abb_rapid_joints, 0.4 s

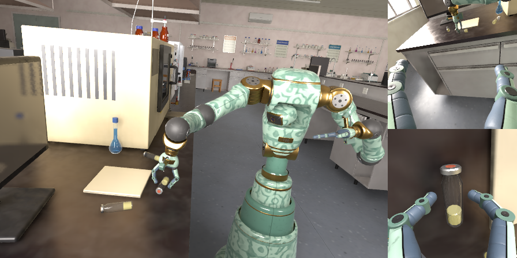R joints 65 43 -38 50 43 -96 86, 482 -417 24, -1 -19 -98, -5 -98 19, 31, tips 0 -21 97, 0 21 97. L joints 5 39 0 144 -93 53 -135, 308 65 175, 39 -91 -15, -88 -32 -34, 83, tips 0 50 96, 0 -49 97. Torso joints 352. Camera 1127 -261 391, -95 -12 -28, -15 99 8
T_ROB_R: MoveAbsJ [64.8,43.0,-38.2,50.4,43.1,-96.4,86.5], vmax, fine, tool0;
T_ROB_R: g_MoveTo 31.0;
T_ROB_R: Set_thumb [0.0,-21.3,96.6];
T_ROB_R: Set_index [0.0,20.6,96.8];
T_ROB_L: MoveAbsJ [4.8,39.1,0.4,144.3,-93.4,53.4,-135.2], vmax, fine, tool0;
T_ROB_L: g_MoveTo 83.2;
T_ROB_L: Set_thumb [0.0,49.7,96.4];
T_ROB_L: Set_index [0.0,-49.4,96.7];
Set_torso [352.0];

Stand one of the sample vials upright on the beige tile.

T_ROB_R: MoveAbsJ [64.1,42.6,-38.2,49.0,42.8,-94.7,85.9], vmax, fine, tool0;
T_ROB_R: g_MoveTo 4.9;
T_ROB_R: Set_thumb [0.0,-12.4,96.6];
T_ROB_R: Set_index [0.0,12.2,96.8];
